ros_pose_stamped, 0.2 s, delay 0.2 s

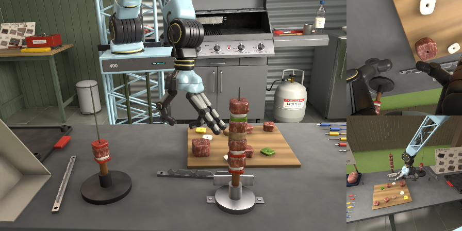R 659 220 899, 14 -8 -99, 49 87 0, 48, tips 0 -37 158, 30 123 159, 0 34 160, -30 125 157. Base. Camera 1487 181 1278, -92 1 -38, 3 100 -5
pose: {position: {x: 0.6586, y: 0.2199, z: 0.8994}, orientation: {x: 0.250, y: 0.965, z: -0.022, w: 0.078}}
gripper: {position: 0.0480}
thumb: {thumb_x: 0.0000, thumb_y: -0.0369, thumb_z: 0.1580}
index: {index_x: 0.0303, index_y: 0.1230, index_z: 0.1586}
middle: {middle_x: 0.0000, middle_y: 0.0344, middle_z: 0.1603}
ring: {ring_x: -0.0303, ring_y: 0.1246, ring_z: 0.1570}
base: {forward: 0.0000, left: 0.0000, turn_left: 0.000}

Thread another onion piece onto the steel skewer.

pose: {position: {x: 0.6031, y: 0.2948, z: 0.8795}, orientation: {x: 0.191, y: 0.982, z: 0.000, w: 0.011}}
gripper: {position: 0.0474}
thumb: {thumb_x: 0.0000, thumb_y: -0.0372, thumb_z: 0.1581}
index: {index_x: 0.0303, index_y: 0.1252, index_z: 0.1568}
middle: {middle_x: 0.0000, middle_y: 0.0349, middle_z: 0.1604}
ring: {ring_x: -0.0303, ring_y: 0.1243, ring_z: 0.1577}
base: {forward: -0.0001, left: 0.0000, turn_left: 0.000}
